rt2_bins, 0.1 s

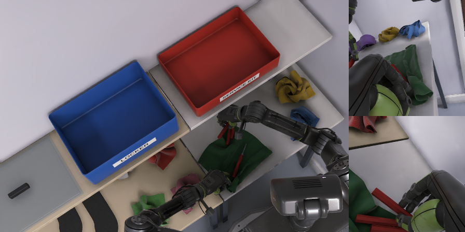R 511 -92 58, -3 4 -100, 88 47 0, 8, tips 16 34 124, 21 57 125, 5 56 125, -12 54 122, -28 54 110. L 317 39 11, -20 -45 -87, -31 87 -38, 0, tips 21 -44 80, 17 -51 125, 7 -44 75, -10 -40 66, -22 -38 60. Base. Camera -57 321 1932, 36 -13 -92, -55 -83 -10

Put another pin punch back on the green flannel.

0 117 135 127 128 128 132 255 128 128 128 128 128 128 128 128 128 128 128 128 128 128 128 128 128 128 128 128 128 255 128 128 128 128 129 127 128 128 128 128 128 128 128 128 128 128 128 128
